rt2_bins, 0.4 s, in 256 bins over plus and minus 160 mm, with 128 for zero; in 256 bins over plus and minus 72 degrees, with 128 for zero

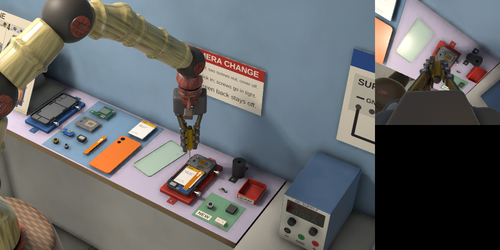R 644 -133 109, 0 0 -100, 62 -78 1, 15. Camera -438 -1000 1280, 61 49 -62, 63 -78 0

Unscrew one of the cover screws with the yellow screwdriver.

0 128 127 127 129 128 38 255
